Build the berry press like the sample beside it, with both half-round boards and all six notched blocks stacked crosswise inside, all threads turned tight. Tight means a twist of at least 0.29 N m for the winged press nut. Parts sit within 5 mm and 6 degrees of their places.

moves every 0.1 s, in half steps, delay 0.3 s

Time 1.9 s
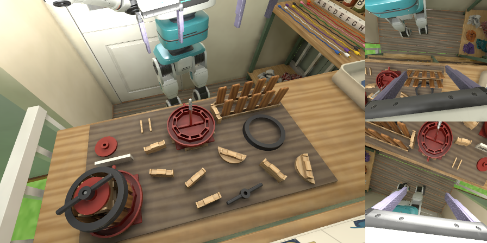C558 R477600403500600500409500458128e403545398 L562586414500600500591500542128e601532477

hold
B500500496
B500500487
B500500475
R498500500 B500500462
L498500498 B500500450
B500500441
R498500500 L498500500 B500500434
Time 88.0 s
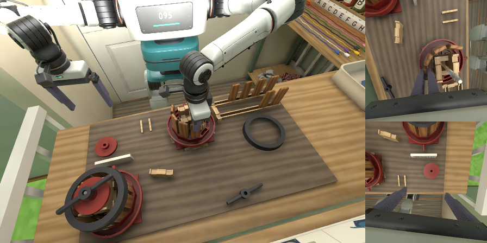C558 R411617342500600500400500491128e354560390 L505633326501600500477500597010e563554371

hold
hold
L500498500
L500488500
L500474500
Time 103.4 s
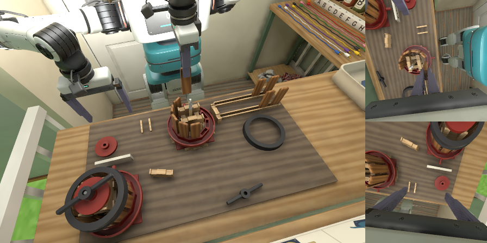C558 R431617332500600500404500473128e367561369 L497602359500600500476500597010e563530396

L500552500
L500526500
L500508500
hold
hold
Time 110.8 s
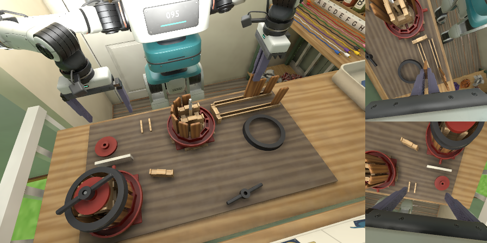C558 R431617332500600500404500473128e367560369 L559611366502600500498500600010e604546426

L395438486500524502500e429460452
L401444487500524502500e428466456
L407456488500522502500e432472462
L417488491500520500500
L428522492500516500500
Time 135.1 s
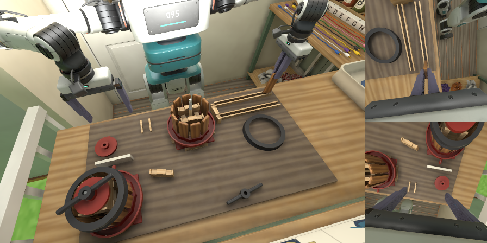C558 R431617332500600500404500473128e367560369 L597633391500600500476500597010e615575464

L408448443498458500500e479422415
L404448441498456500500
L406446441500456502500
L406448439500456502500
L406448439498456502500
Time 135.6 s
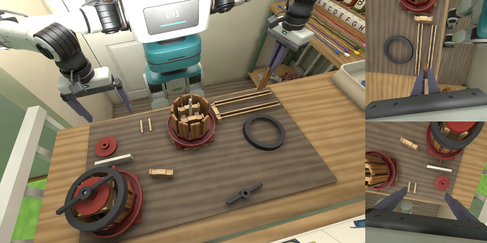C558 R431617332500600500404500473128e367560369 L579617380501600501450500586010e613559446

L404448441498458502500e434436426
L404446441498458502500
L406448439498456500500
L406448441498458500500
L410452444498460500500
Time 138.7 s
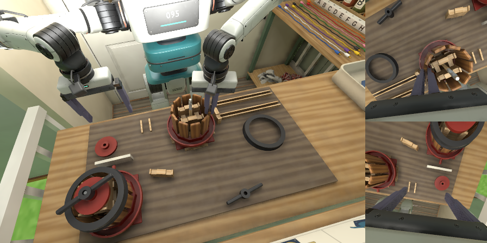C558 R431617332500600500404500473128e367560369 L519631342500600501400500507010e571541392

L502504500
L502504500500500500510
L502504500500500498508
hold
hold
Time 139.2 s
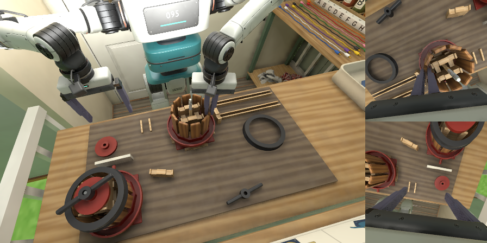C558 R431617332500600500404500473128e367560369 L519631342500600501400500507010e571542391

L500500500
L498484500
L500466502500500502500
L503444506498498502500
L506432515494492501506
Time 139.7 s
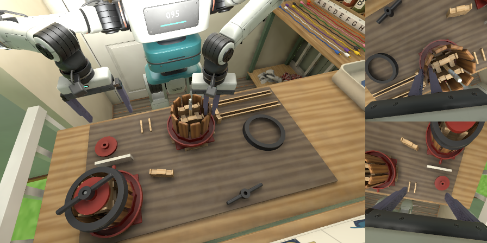C558 R431617332500600500404500473128e367560369 L519632342501600501400501507018e570542391

L514440534486484500500
L523462551480476500514e536448570
L530498560478472500500
L531532562476470497500
L529558562476470495500
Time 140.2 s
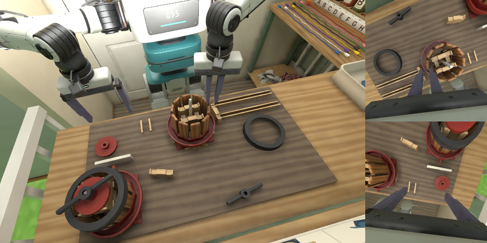C558 R431617332500600500404500473128e367560369 L521617347500600493400500498030e575534399

L526572557478472496500
L518588538488482497500
L508598519496492500500e496540447
L502594504e515572435
L500580500e521580442
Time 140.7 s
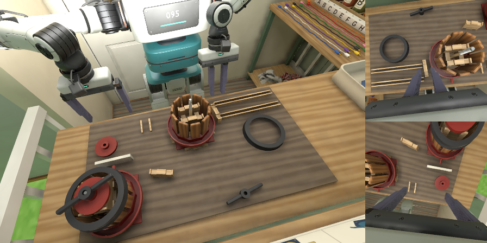C558 R431617332500600500404500473128e367560369 L529630363508596472404500472032e580525413

L500550500e516560464
L500524500e512536483
Le507516495
hold
hold
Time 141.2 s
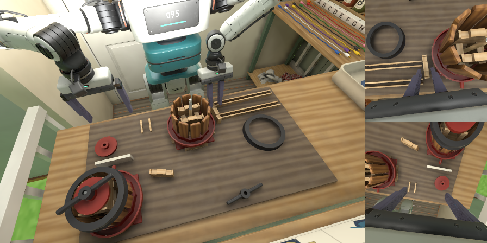C558 R431617332500600500404500473128e367560369 L529650365508596472404499470032e582540400

hold
L500512502
L500524504500500498500
L500538504
L500544500e498540478
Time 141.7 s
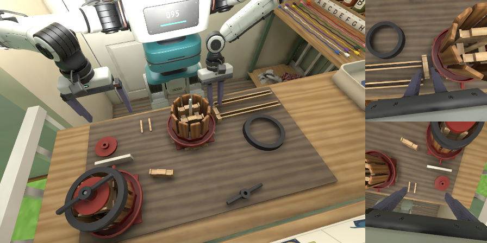C558 R431617332500600500404500473128e367560369 L529650364508595471404499470032e583542399

L500538500e508544483
L500524500500498500468e509536489
L500512500
hold
hold
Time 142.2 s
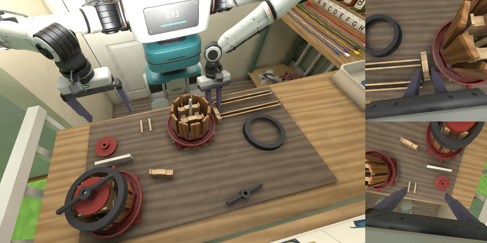C558 R431617332500600500404500473128e367560369 L529660365509596472405500470032e582550394

L500498500
L500484500
L500462500
L500430500
L500402500e513438548
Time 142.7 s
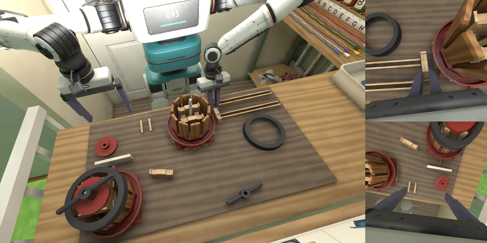C558 R431617332500600500404500473128e367560369 L529661365509596472405501470017e583552393

L498386500e512432558
L496378500e511440560
L487378490500502500500e503450549
L476382481
L468386478500502500500
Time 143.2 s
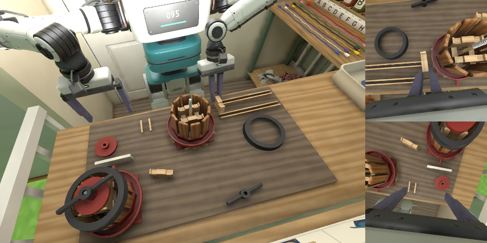C558 R431617332500600500404500473128e367561369 L529637365509595472405500470017e586540404

L464392476500504500500
L455416469500504500500
L446448462500504500500
L439490455500504500500e440490461
L441528455500506500500
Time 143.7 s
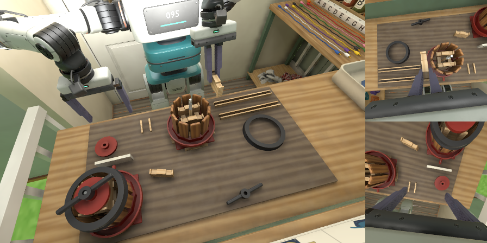C558 R431617332500600500404500473128e367560369 L521606360508595471404500473017e583529412

L459564469
L480586484
L493590493
L498578498
L500550500
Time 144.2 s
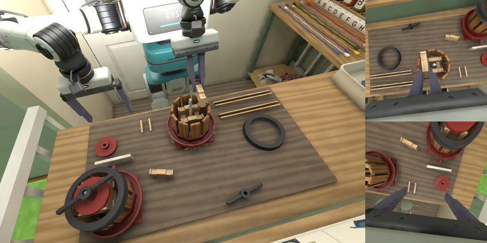C558 R431617332500600500404500473128e367561369 L508611350508596472403501476017e569528401

L500524502
L500510502
hold
hold
hold
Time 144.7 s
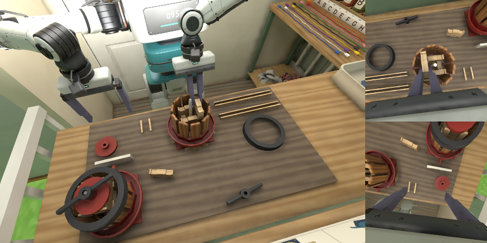C558 R431617332500600500404500473128e367561369 L507626349507596471403500476017e567534395

hold
L500502502498500498500
L500508502
L500514500
L500518500
L500518500
hold
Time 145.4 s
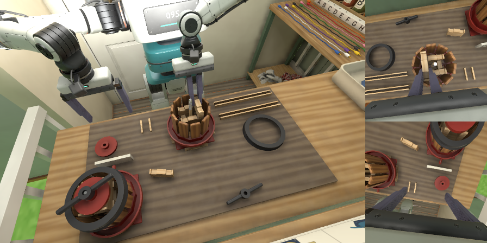C558 R431617332500600500404500473128e367561369 L507627349508595471403501476017e566534395

hold
hold
L500500500500500500510
L500500500500500500508
hold
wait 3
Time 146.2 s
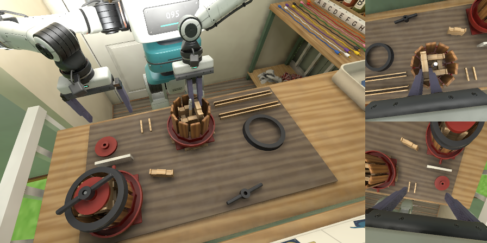C558 R431617332500600500404500473128e367561369 L507630349508595471403501476017e566535394

R504502496500506500500 L500492500e499492506
R513508489500516500500 L500478500500500502500e503486510
R529516475500532500494 L504456500500504502500
R547524461500552500500 L510434503502510500500
R558530450500566500468 L519432506504520500500
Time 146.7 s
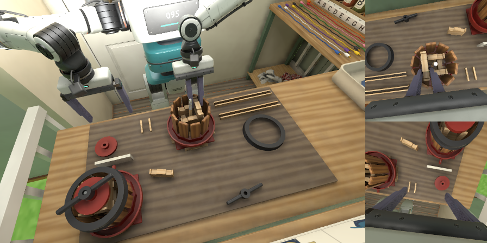C558 R432617331500600500403500475128e367560368 L507629349508595471403501476025e566534394

R563534445500572500500 L537448510504536500500
R565536443498576500466e569490455 L555470516506550499503
R567536441498576500500 L566492521510562499500
R567534441498576500471 L572504524510568497506
R565536443498576500500 L574506524511572495500
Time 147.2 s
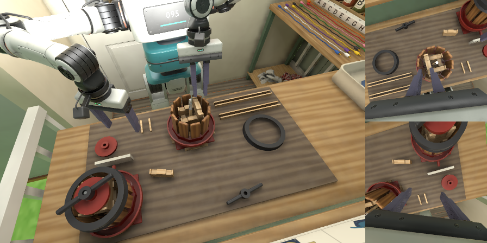C558 R444624321500600501403500525096e380559358 L512614351502596472400500492025e576532402

R565536443498576500500 L576506525509574495506
R565536443498578498500 L578506525509574493500e551540544
R565536445498576498500 L580506525509572491504e540530541
R560536446498570500500 L580506525507572491500
R549544453498558500500 L580506525505574491500
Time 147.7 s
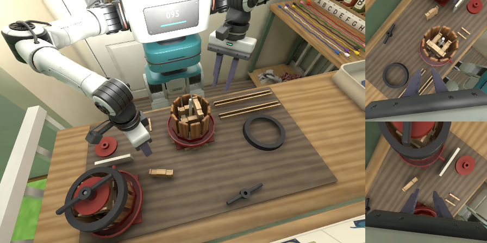C558 R462634305499600501444499583046e402560347 L531614357489598483415500553034e598545414

R536558468498542500500 L582504525505574489500
R520554482498524500500 L580504525503574488500
R507534493 L580504523501572488500
R500514498 L580506521501570488500e516512536
L576504519499568488500
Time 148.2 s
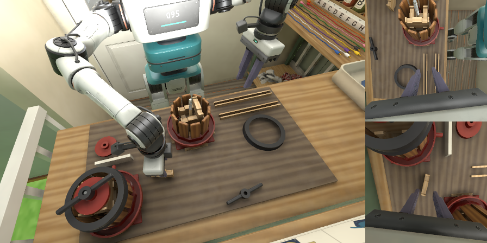C558 R477646293499600501500499600046e423568343 L553615365490599496469500595038e607554425

L563502515499556490500
L543502511499538494500
R500500498 L524502505500520496500
L508502503500508498500
hold
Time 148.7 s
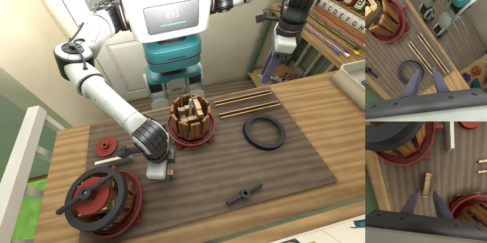C558 R478651292500600500504500600046e425570342 L573616370499600500531501595038e612559435

hold
hold
R500512500
R500526500498502498500
R500538500
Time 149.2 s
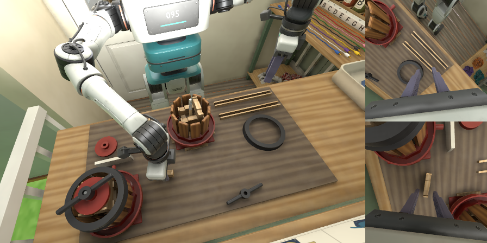C558 R478651292500600500503500600046e425571342 L576617371500600500539500592038e613560436

R500542500
R500538500
R500526500500500500460
R500512500500500500460
R500504500500500500460
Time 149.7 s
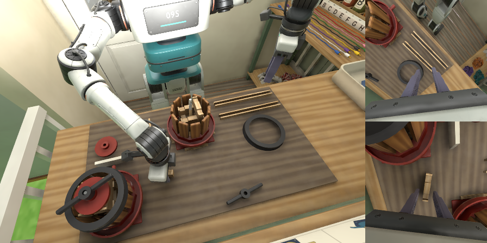C558 R478660292501600500504500600046e424574342 L576617371500600500539500592038e612560436

R500500500500500500464
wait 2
R500498500
R500486500
R502468502500502500500
R506444515500512500500e490460503
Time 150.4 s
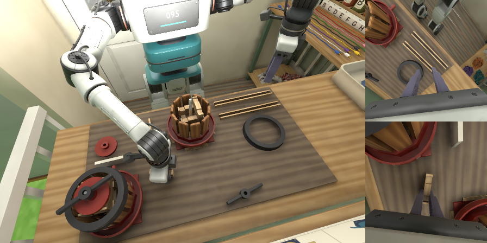C558 R478662292501600500504500600017e425576342 L576617371500600500539500592038e612560436

R513426532500526500500e487442505
R521412551500542500500e483436508
R525406563502552500500
R525404567502556500500
R527404567502556500500
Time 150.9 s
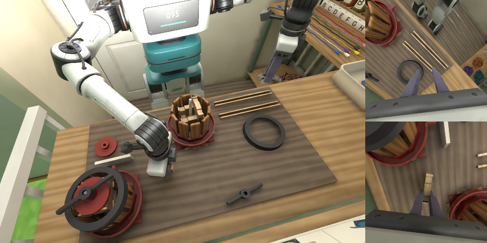C558 R480651295501600499514501599017e422568343 L576617371500600500539500592038e612560436

R529404568502558500500
R528408570502558500500
R529418568502556500500
R527432565502556500500e511446525
R525462561502552500500e511456523
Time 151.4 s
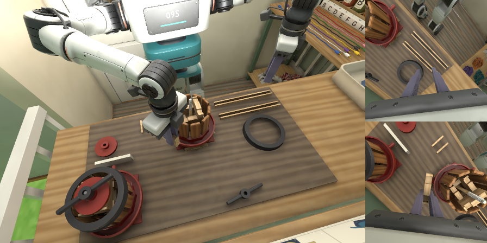C558 R486625313501600499562500579017e419551347 L576617371500600500539500592038e612560436

R524494557502548500500
R521530549502542500500
R516554540500536500500
R509566523500520500500
R505562509500506498500
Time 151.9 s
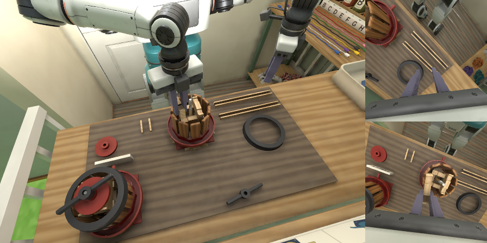C558 R493611331500600500592500539017e422538353 L576617371500600500539500592038e612560436

R500542500
R500520498
R500506500
hold
hold
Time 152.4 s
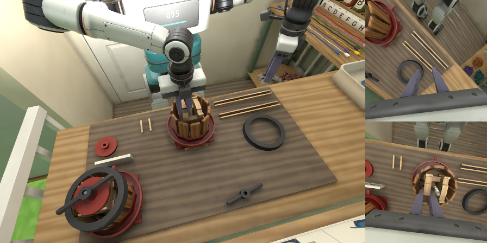C558 R496626336500600500597500523017e424541351 L576617371500600500539500592038e612560436

hold
R500500498500502500500
R502504498
R502510500
R500514500
R500516500
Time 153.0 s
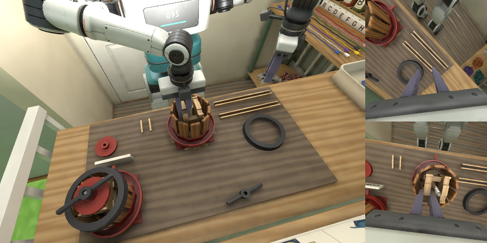C558 R496627336501600500597500523017e424542351 L576617371500600500539500592038e612560436

R500518500
hold
R500504500
R500502500498500500500
hold
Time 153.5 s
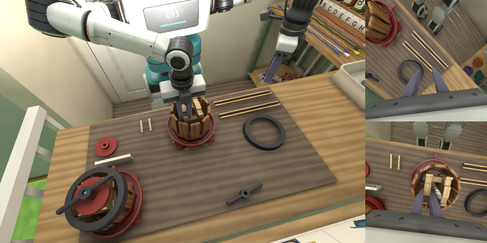C558 R496631336500600500597500523017e424543350 L576617371500600500539500592038e612560436

hold
R500502500500500500510
R500502500500500500508
hold
hold
hold
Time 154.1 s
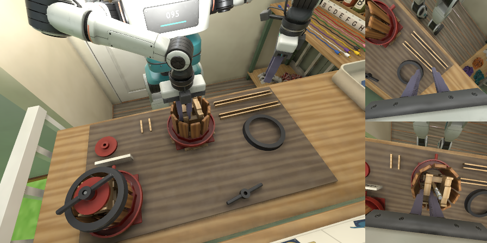C558 R496631336500600499597500523017e424543350 L576617371500600500539500592038e612560436

hold
R500496498 L502502498
R500484498 L505516492
R500466500 L512536483500500500505
R496440500500496500500 L522566468
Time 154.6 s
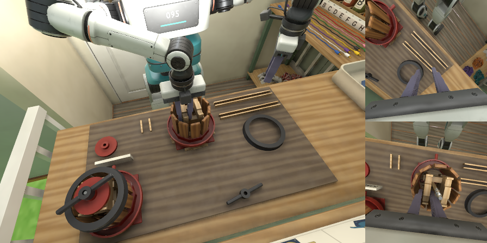C558 R496631336500600499597500523025e424543350 L576617371500600500539500592038e612560436

R490422499500490500500 L531592455500500500507
R474430499500472500500 L536608448
R456450499500454500503e454486511 L536612446e492526463
R440474497500442502500 L531604453498498500500
R434494497502434502506 L524588464
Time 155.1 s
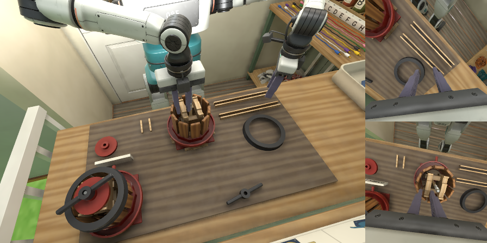C558 R494617336501600499596500529025e422539353 L582633363500600500539500592045e613565433

R430506496502428500500 L514558481
R428508496500426500510 L505528492
R426508498500426502500 L500508498
R426508498502424502503e436524513
R426508496502424502500
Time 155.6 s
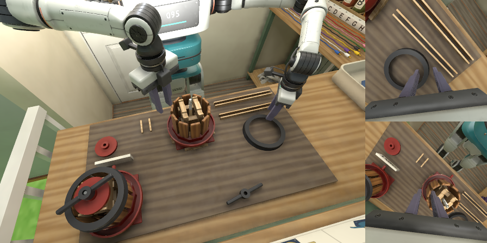C558 R477613335501600499563500578035e406541354 L588656354500600500539500592045e611572424

R426506496500424500500
R426508496500424500500
R426508496500424502500
R428508496500426502500
R428508498500426502500e450524531
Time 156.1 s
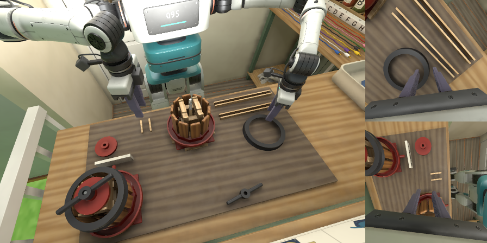C558 R457615334501600500496500600038e387549357 L588657354500600500539500592045e611572424

R430506498500428502500e454520533
R436504497500434502500
R452506497500450502500
R470504499500468502500
hold
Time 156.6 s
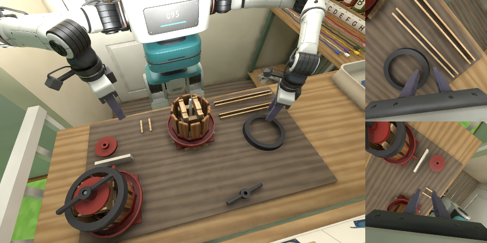C558 R437616332501600500433501574038e371557365 L588657354500600500538500592045e611572424

R498500500500496500500
hold
hold
L498518502
L496534504502500498500
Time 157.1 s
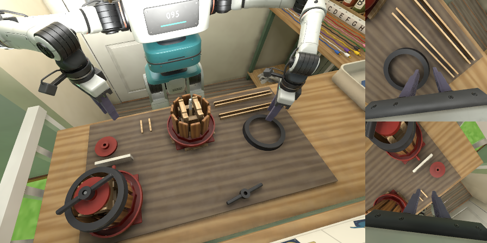C558 R432617332500600500419500559038e366560369 L588657354500600500538500592045e611572424

L498538502
L500530500500500500460
L500518500500500500460
L500506500500500500460
L500500500
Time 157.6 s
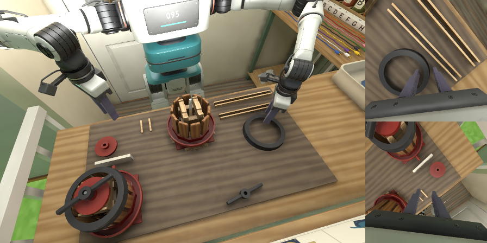C558 R432617332500600500419500559038e366560369 L588663354501600501538499592045e610574423

L500500502500500500475
L500500500
L500498500
L500484500
L496466500
L480442498498504502500e500472504
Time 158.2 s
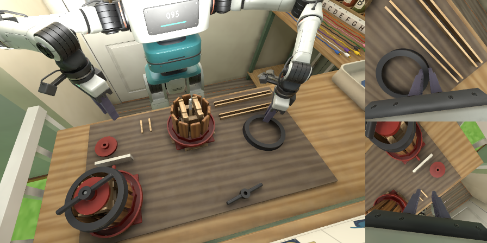C558 R432617332500600500419500559038e366560369 L588664354501600501539499592017e610575422

L462424498498510500500
R498500500 L442412498498516500500
L430406500500518500500
L424402500500518502500
L422402497500518502500
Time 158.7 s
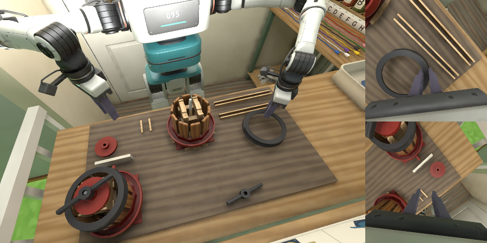C558 R432617332500600500419500559038e367560369 L584653354501600500542500591017e610570423

L422406497500520502500
L420408499500520500500e468452466
L416410499500520500500e460448463
L414418498500522502500e456452463
R500500500 L416438499500522502500
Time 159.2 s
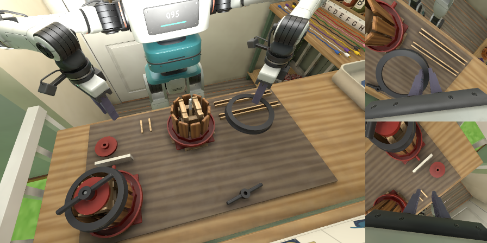C558 R431617332500600500419500559038e366560369 L563627354501600500557500582017e605560416

L418460499500520502500
L412486498500522502500
L406506498500524502500
L406530498500524502500
L418548497498520502500e456508459
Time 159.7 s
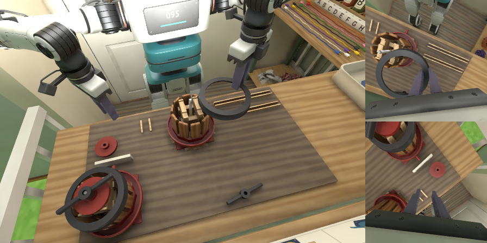C558 R431617332500600500419500559038e366560369 L540608353501600501573499569017e593549405

L444558500500514502500e471514471
L470556501500508502500
L488540501
L498518498
L500506500
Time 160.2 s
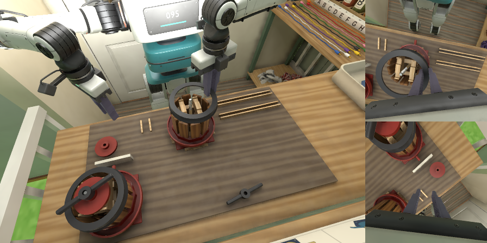C558 R431617332500600500419500559038e366560369 L518617353501600501585499553017e580549393

L500500500
hold
hold
hold
L502500500498500500500
